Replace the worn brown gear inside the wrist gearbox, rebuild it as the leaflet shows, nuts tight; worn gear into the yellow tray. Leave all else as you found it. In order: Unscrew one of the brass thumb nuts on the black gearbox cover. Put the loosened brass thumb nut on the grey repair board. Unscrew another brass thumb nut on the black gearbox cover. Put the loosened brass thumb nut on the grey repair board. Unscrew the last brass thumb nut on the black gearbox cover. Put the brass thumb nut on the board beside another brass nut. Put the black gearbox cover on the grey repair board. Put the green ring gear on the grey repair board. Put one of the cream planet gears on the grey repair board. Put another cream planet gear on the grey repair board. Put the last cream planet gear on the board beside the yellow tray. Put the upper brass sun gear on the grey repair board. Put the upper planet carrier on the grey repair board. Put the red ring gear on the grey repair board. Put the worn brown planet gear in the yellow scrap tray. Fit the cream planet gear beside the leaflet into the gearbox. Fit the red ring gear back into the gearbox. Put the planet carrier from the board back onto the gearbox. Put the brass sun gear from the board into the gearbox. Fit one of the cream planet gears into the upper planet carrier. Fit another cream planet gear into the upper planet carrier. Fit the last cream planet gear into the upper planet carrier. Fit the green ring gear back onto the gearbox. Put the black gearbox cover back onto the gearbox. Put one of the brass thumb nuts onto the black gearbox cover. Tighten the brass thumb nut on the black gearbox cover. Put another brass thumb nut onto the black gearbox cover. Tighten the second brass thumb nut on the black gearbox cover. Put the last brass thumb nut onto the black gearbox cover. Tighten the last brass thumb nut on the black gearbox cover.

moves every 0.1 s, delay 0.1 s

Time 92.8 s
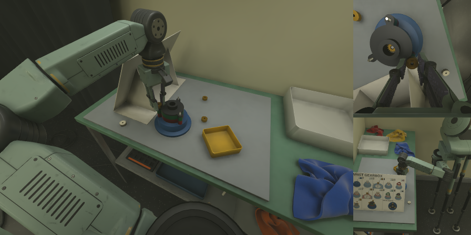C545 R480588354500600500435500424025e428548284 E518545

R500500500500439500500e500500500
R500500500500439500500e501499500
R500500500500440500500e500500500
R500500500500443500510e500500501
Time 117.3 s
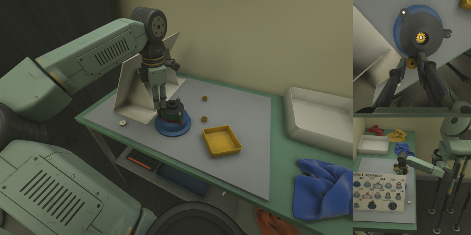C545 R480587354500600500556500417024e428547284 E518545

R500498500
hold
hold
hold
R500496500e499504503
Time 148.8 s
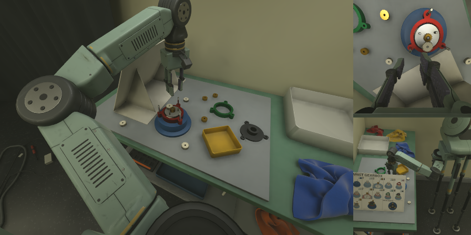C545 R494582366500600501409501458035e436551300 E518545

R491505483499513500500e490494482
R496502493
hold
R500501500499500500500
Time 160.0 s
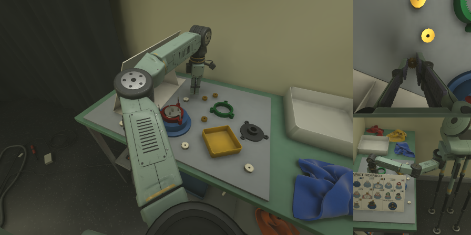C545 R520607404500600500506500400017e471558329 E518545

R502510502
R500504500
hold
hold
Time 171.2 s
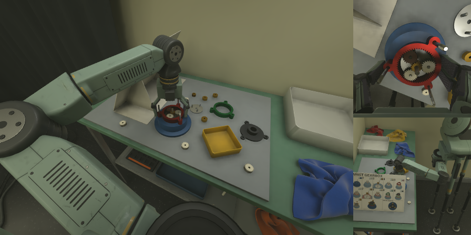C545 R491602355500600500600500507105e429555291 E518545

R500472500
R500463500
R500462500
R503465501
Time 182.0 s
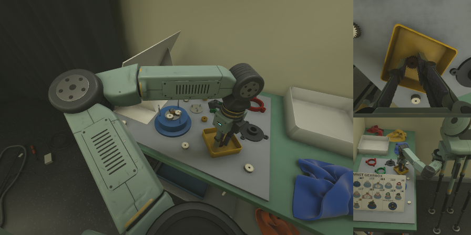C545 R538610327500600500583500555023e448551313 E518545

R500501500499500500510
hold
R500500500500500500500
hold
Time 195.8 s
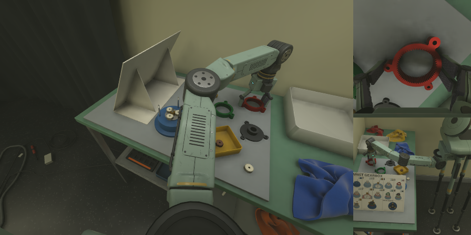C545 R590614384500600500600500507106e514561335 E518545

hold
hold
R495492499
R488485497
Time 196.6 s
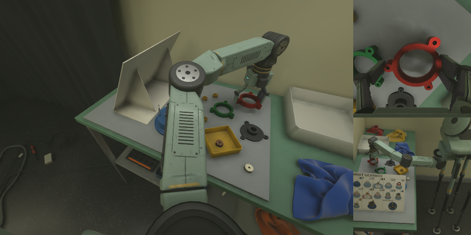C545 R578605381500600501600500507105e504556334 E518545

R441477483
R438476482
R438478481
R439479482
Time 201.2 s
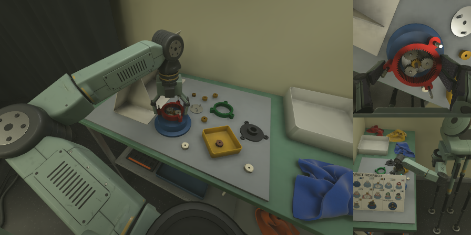C545 R491599355500600500600500507105e429558293 E518545

R500505500
R500505500
R500505500
R500505500
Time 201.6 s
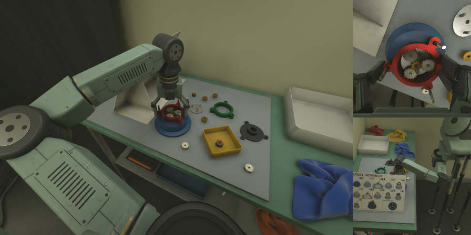C545 R491602355500600500600500507105e428559293 E518545

R500504500
R500502500
hold
hold
R500501500500500500510
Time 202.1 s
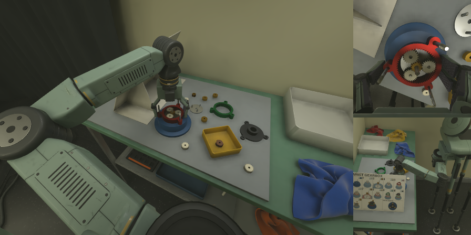C545 R491603355500600500600500507105e428559293 E518545

hold
hold
hold
R500492500
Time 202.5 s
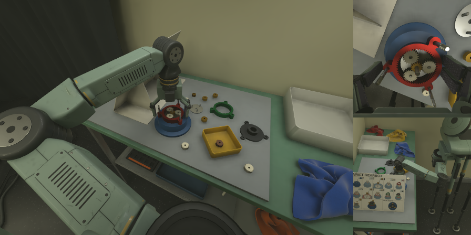C545 R491603355500600500600500507116e428560293 E518545

R500478500
R500466500
R500460500
R505462504500503500500
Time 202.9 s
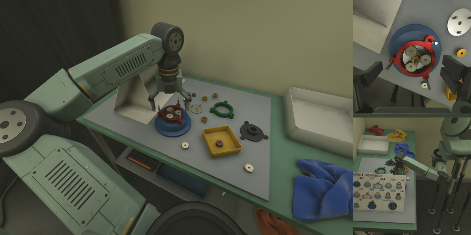C545 R491590355500600500600500507116e430553293 E518545

R514469511500507500500
R526479521500513500460
R536488530500519501460
R543496535500522501460
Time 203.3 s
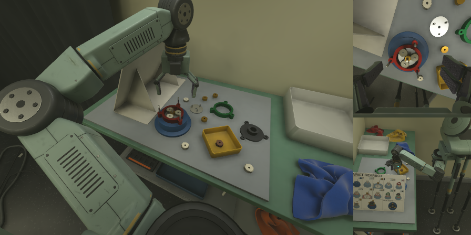C545 R501580363500600500599500488110e441548304 E518545

R545504536500522500460
R539512532501520500460
R531519525501516500460
R519524515501510500465
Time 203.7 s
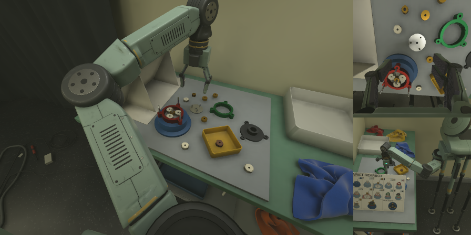C545 R518584377499600499592500460076e456551318 E518545

R509530507
R501532502e492519502
R499529500
R499521499
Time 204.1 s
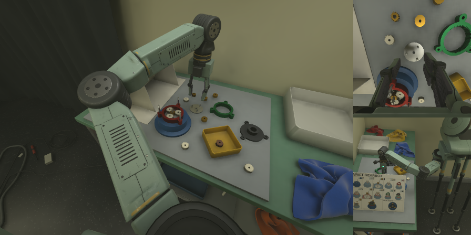C545 R520597378499600500590500457050e455558320 E518545

hold
R500502500
hold
hold
R500508500
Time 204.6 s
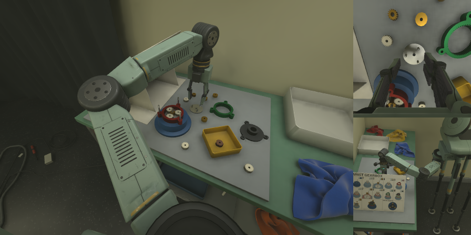C545 R520599378500600500590500457050e454559320 E518545

R500516500
R500521500
R500520500
R500516499
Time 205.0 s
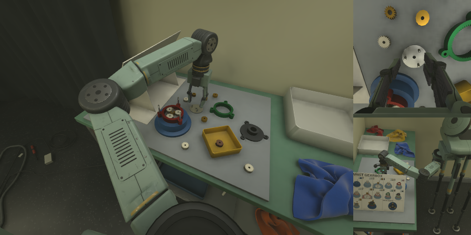C545 R520605378500600500590500457050e453562320 E518545

R500511500
R500506500
hold
hold
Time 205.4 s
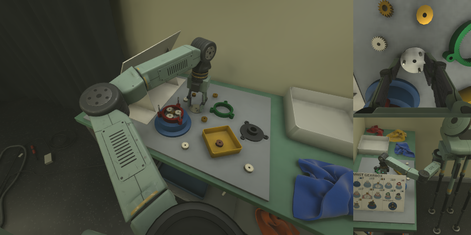C545 R520610378500600500590500457050e452564321 E518545

R500499500500500500482
hold
hold
hold
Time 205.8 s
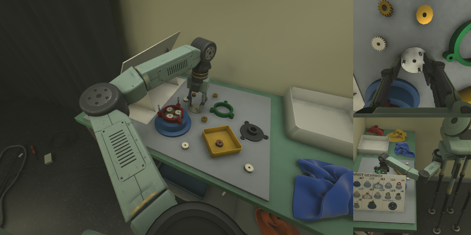C545 R520610378500600500590500457040e452564321 E518545

hold
hold
R500500500500500500491
hold
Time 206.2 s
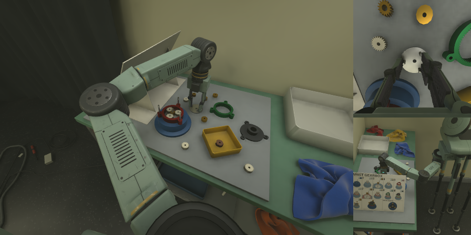C545 R520610378500600500590500457039e452564321 E518545

hold
hold
R497486498500503500500
R494470496500507500500
R489455491500510499500
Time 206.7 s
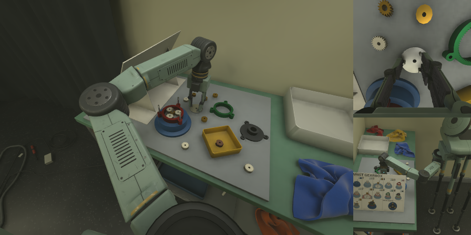C545 R519606378499600500589501454039e452561319 E518545

R484447487500512500500
R477445483500513500500
R473450479499513500500e488469475
R471460477499514500500
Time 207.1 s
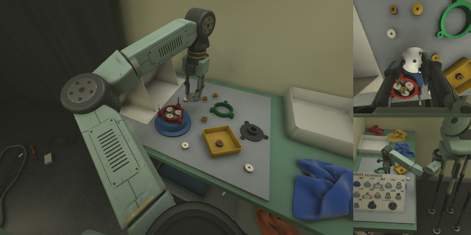C545 R511584372500600501579500439039e447550311 E518545

R471474476499514500500
R470492476499514501500
R470506477499513501500e474503472
R476521481500511500500e476503472
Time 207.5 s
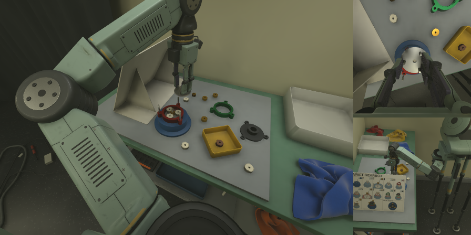C545 R500575363500600500566500425039e441548304 E518545

R483530486499508500500e480510480
R491528493499504500500
R497519498
R500509500
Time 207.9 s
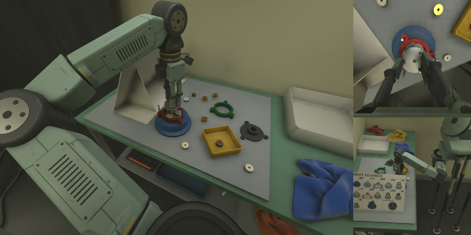C545 R493585356500600500557500418039e432552295 E518545

R501503500
hold
R500500500
hold
R500501500
R500502500
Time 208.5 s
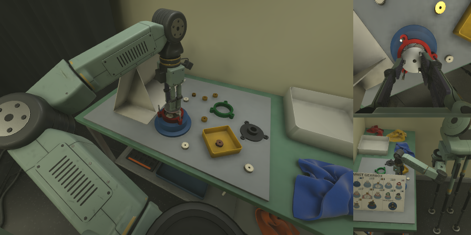C545 R493588356500600500557500418039e432553295 E518545

R500503500
R500504500
R500504500
R500503500
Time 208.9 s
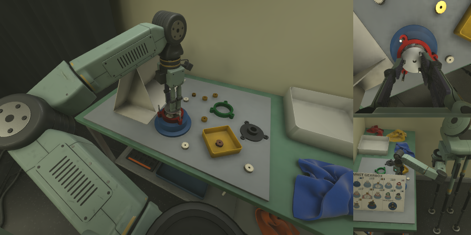C545 R493589356500600500557500418039e432554295 E518545

R500503500
R500504500
R500504500
R500504500
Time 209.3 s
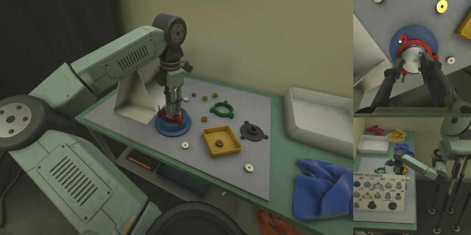C545 R493591356500600500557500418039e431555295 E518545

R500505500
R500505500
R500505500
R500504500
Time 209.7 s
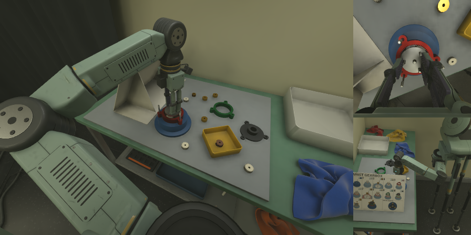C545 R493593356500600500557500418039e431556295 E518545

R500503500
hold
R500500500
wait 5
R499500500500500500510
R499500500500500500508
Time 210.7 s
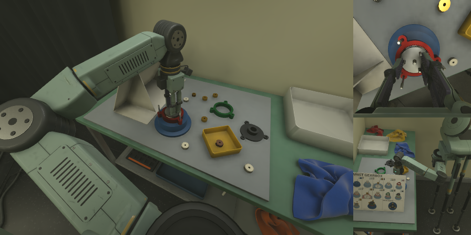C545 R493594356500600500557500418039e431556295 E518545

hold
hold
R500495500
R500486500
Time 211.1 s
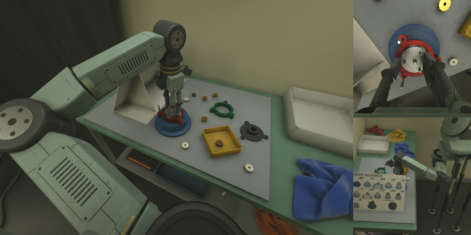C545 R492594356500600500557500418047e431556295 E518545

R501478500
R500475500
R502478504500499500483
R508483513500497500500
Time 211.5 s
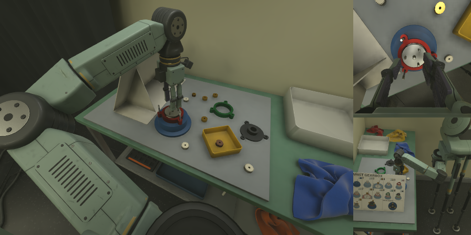C545 R492584357500600500557500418047e433551295 E518545

R515491525500494500500
R521499535500492500500
R524506542500491500500
R526514545500490500500
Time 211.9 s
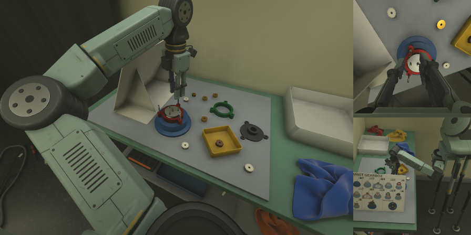C545 R500581369500600499565499424030e444548307 E518545

R526521545501489500500
R527527545501490500500
R527529545501490500500
R526529545502490501500
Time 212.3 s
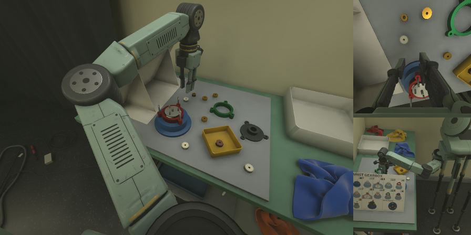C545 R509589386500600499574499433030e455551318 E518545

R524525541502491501500
R519518532501492500500
R512510521501495500500
R505505509502498500500
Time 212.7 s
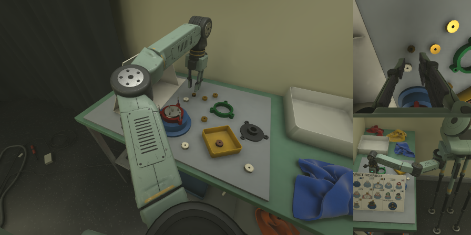C545 R519599402500600499583499444030e472556328 E518545

hold
hold
hold
R500507500500502500500
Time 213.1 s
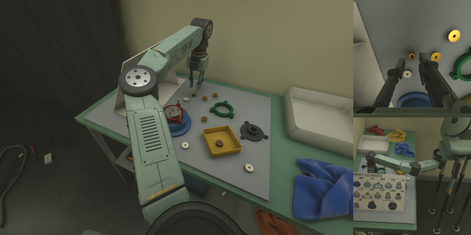C545 R521600405500600500584500445030e474557330 E518545

R499514500500504500500
R499520500
R500521500
R500518500
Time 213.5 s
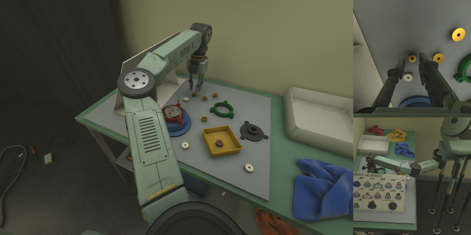C545 R520607405500600500582500442030e472560330 E518545

R500512500
R500507500500501500500
hold
hold
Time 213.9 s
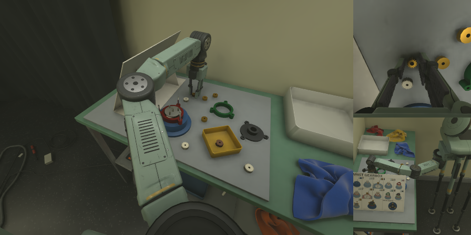C545 R520611405500600500581500442030e471562330 E518545

R500499500500500500482
hold
hold
hold
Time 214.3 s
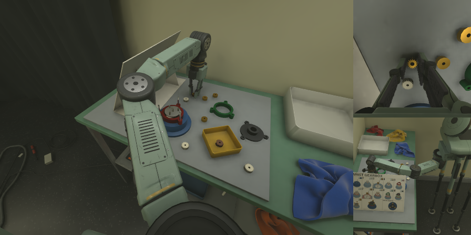C545 R520611405500600500581500442017e471562330 E518545

hold
hold
R500500500500500500495
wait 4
R497489495500496500500
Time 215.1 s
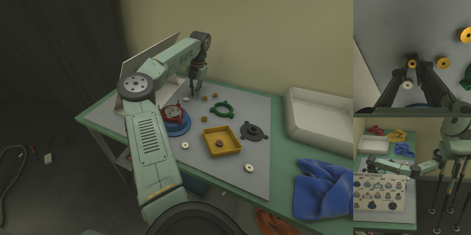C545 R520611405500600500581500442016e471562330 E518545

R494477489500491500500
R489467480500487500500
R484463471500483499500
R478462461499482499500
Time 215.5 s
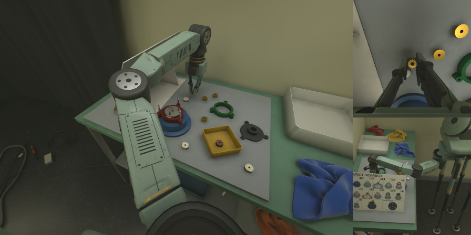C545 R517601398500600501589501454016e464554324 E518545

R473462452499482500500
R471467448499481500500
R470472446498481500500
R470482446498481500500
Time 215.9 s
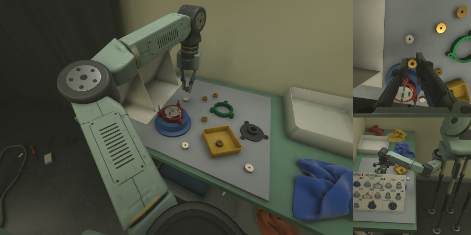C545 R506586378500600502598500481016e447544308 E518545

R471492447498482500500e465494456
R477504457498486500500e469511470
R483512470498489500500e476518481
R491516484e486515491
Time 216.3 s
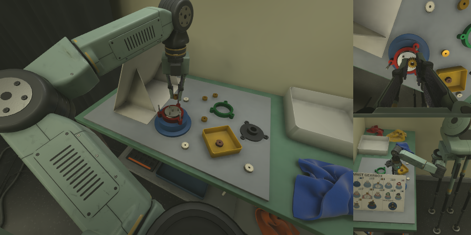C545 R496583360500600501600500502016e436544295 E518545

R497515494499498500500e493510497
R500509500e498504500
hold
R500500500
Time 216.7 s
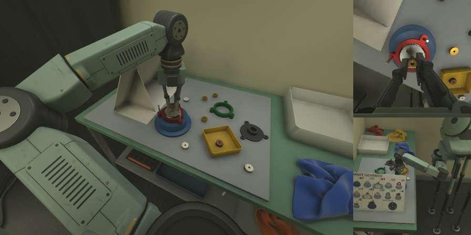C545 R493589355500600500600500508016e432548292 E518545

hold
hold
R500502500
R500503500
R500503500
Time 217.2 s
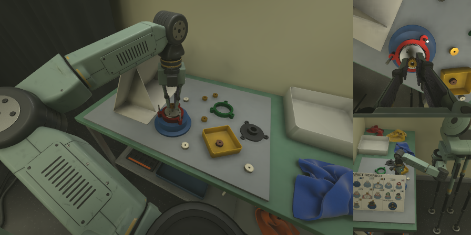C545 R493589355500600500600500508016e432549292 E518545

R500503500
R500503500
R500503500
R500503500
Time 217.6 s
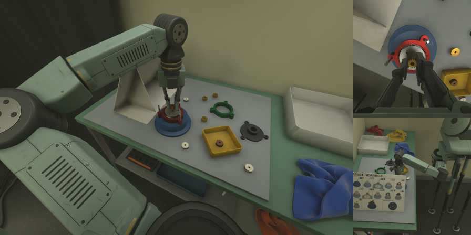C545 R493591355500600500600500508016e432549292 E518545

R500504500
R500505500
R500505500
R500504500
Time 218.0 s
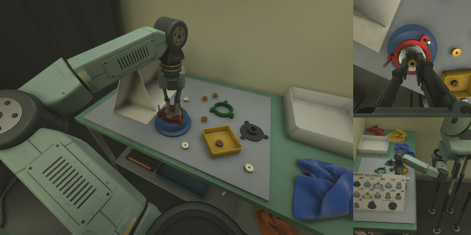C545 R493592355500600500600500508016e431550292 E518545

R500504500
hold
hold
hold
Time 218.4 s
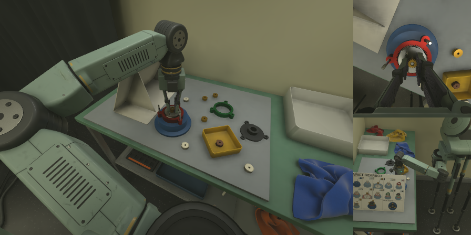C545 R493594355500600500600500508016e431551292 E518545

R500501500500499500510
R500501500500499500507
hold
hold
R500493500
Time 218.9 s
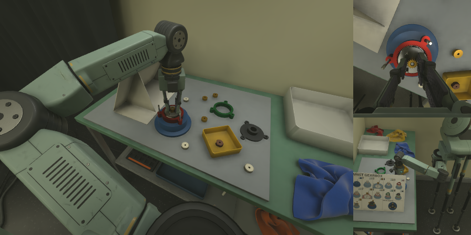C545 R493594355500600500600500509023e431551292 E518545

R500482500
R502474495500503500500
R506472485500507500500
R510478473500512500515
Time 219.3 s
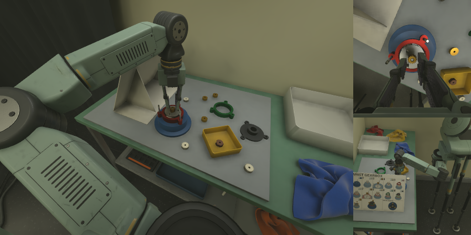C545 R494586354500600500600500506023e432546291 E518545

R514488461500517500500
R518500454500520500500
R519513452499521500500
R517525458499519500500
